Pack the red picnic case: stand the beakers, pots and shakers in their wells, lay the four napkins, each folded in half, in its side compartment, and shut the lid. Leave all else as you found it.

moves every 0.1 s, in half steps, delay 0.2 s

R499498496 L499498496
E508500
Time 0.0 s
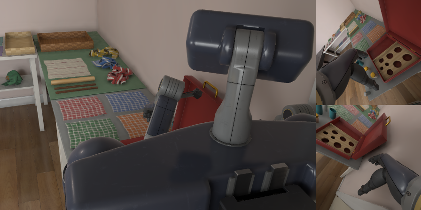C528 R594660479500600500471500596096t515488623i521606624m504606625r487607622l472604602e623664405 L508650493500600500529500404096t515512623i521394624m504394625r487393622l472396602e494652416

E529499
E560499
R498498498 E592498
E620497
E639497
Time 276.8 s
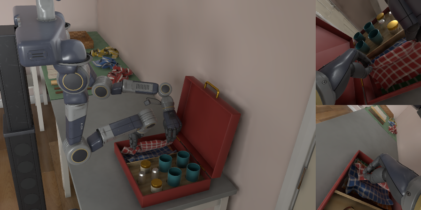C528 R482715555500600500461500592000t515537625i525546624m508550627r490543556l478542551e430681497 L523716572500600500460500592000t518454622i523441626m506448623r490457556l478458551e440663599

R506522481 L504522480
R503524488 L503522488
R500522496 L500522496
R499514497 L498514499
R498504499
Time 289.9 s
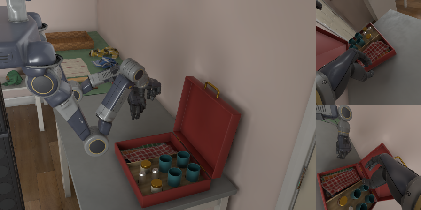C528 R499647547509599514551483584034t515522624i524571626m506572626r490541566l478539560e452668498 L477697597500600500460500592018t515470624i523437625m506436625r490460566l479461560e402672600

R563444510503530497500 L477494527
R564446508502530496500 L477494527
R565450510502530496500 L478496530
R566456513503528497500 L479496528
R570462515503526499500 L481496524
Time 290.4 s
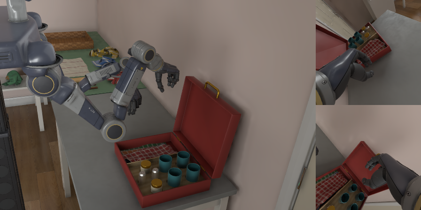C528 R516633549514598513571481568034t515522624i524571626m506572626r490541566l478539560e463658502 L472696604500600500460500592018t515470624i523437625m506436625r490460566l479461560e401672602

R573470518500522500500 L485496520
R574478521498518499500 L486496518
R577486522498516499500 L486496518
R579492523500514500500 L486498518
R579496525500514500500 L487498516
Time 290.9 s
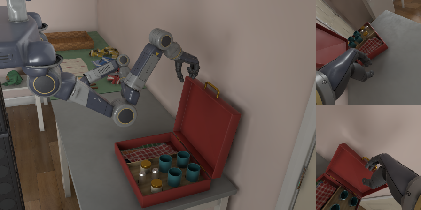C528 R537625554516598510584481551034t515522624i524571626m506572626r490541566l478539560e472644508 L468695610500600500460500592018t515470624i523437625m506436625r490460566l479461560e399672603

R569498523500512500500 L488496512
R555498519500510500500 L490496509
R542498514500508500500 L492498509
R532500512501506498500 L492498509
R517500505 L493498506
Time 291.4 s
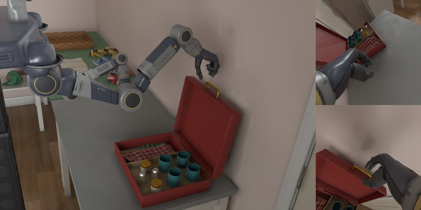C528 R556624560515599507590483540034t515522624i524571626m506572626r490541566l478539560e477631513 L465695614500600500460500592018t515470624i523437625m506436625r490460566l479461560e398673605

hold
hold
hold
hold
hold
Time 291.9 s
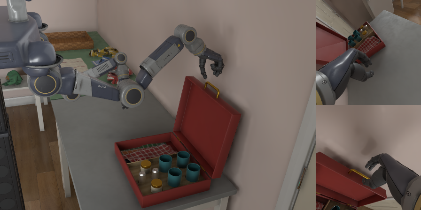C528 R560624562516598507591482539034t515522624i524571626m506572626r490541566l478539560e478627514 L465695616500600500460500592018t515470624i523437625m506436625r490460566l479461560e398673605

R494500498 L499500497
hold
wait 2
R503506499498500504500
R507514499498500506500
R511522500497500507500
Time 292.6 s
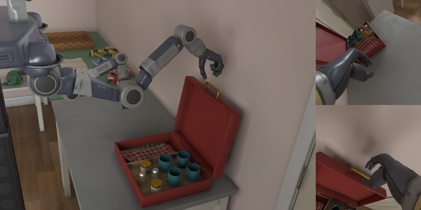C528 R560624561516598507591482539034t515522624i524571626m506572626r490541566l478539560e478628514 L465695615500600500460500592018t515470624i523437625m506436625r490460566l479461560e398673605

R513526501497500507500
R511528500497500507500
R507528499498500506500
R503526499
R500524500
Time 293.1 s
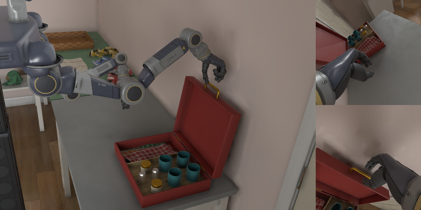C528 R563631562509600504592490539034t515522624i524571626m506572626r490541566l478539560e479625515 L465695615500600500460500592018t515470624i523437625m506436625r490460566l479461560e398673605

R500518500
R498512499
R498508499
hold
hold
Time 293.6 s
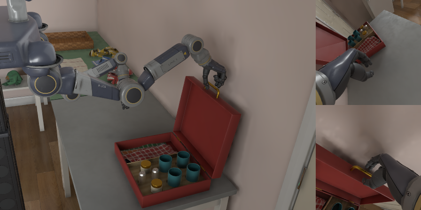C528 R564637562508600504592491539034t515522624i524571626m506572626r490541566l478539560e478627514 L465695615500600500460500592018t515470624i523437625m506436625r490460566l479461560e398673605

hold
Rt500506500i500494500m500494500
hold
Rt500506500i500494500m500494500
Rt500505500i500494500m500494500
Rt500504500i500494500m500494500
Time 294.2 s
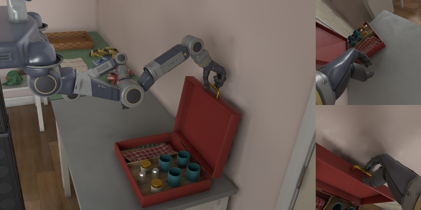C528 R564638562508600504592491539024t515527625i524566626m506567626r490541566l479539560e478627514 L465695615500600500460500592018t515470624i523437625m506436625r490460566l479461560e398673605

Rt500504500i500494500m500494500
Rt500505500i500494500m500494500
Rt500505500i500494500m500494500
Rt500505500i500493500m500493500
Rt500505500i500498499m500498499
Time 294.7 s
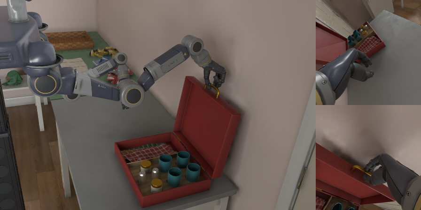C528 R564638562508600504592491539009t515534625i524557626m506557626r490541566l478539560e478627514 L465695615500600500460500592018t515470624i523437625m506436625r490460566l479461560e398673605

Rt500504499i499496498m500497498
Rt501512496i498493497m499494497r500500498l500501498 L496498498
Rt502518492i497490496m499490495r500500497l501500497
Rt502519492i497489496m499490495l501501497
Rt502519492i498489496m499490495r500500497l501501497
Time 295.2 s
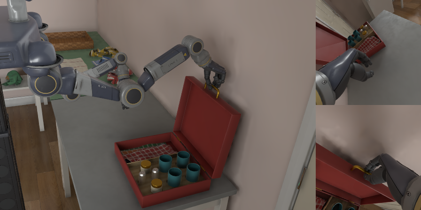C528 R564638562508600504592491539001t515538624i524554626m506553626r490541564l479539558e478628514 L465695615500600500460500592018t515470624i523437625m506436625r490460566l479461560e398673605

Ri498489496r500500497
Rl500500498
Rr500500497l500500498
hold
Rt501518493r500501497l500501498
hold
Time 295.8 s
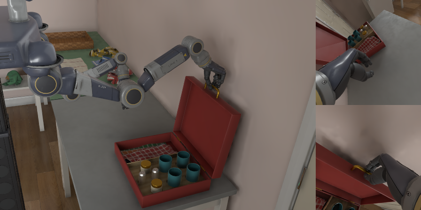C528 R564638562508600504592491539000t515539624i524553626m505552625r490541560l479540554e478628514 L465695615500600500460500592018t515470624i523437625m506436625r490460566l479461560e398673605

R496488498
R494486498m500492496r499501499l500501499
R494486498
hold
R496486498r500501499
hold
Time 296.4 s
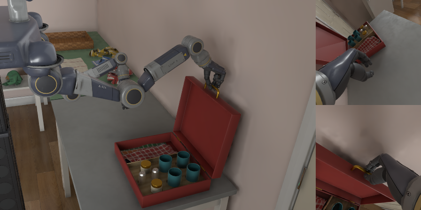C528 R564638562508600503592492539000t515538624i524553626m506552626r490542556l478542551e478628514 L465695615500600500460500592018t515470624i523437625m506436625r490460566l479461560e398673605

R494488498
R489488495
R480490491502500496500
R472488488502500494500
R467488486502500494500
R463488484502500494500
R460488483501500494500
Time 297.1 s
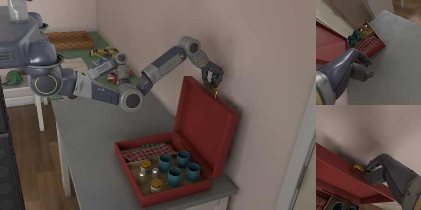C528 R561637561510599505591489539000t515538624i524553626m506552626r490543556l478542551e477632513 L465695615500600500460500592018t515470624i523437625m506436625r490460566l479461560e398673605

R458484482501500492500
R458484482503500493500
R461486483503500493500
R468488484502498494500
R481486489
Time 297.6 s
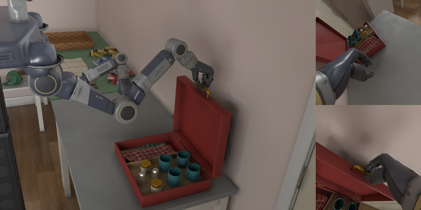C528 R551636557517598507591482538000t515538624i524553626m506552626r490543556l478542551e472643510 L465695615500600500460500592018t515470624i523437625m506436625r490460566l479461560e398673605

R491486496
hold
hold
R494488498
hold
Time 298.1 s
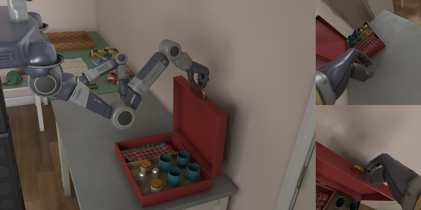C528 R548636555519598508590479539000t515538624i524553626m506552626r490543556l478542551e471647508 L465695615500600500460500592018t515470624i523437625m506436625r490460566l479461560e398673605

R493490497
R493492497
R494492498
hold
hold
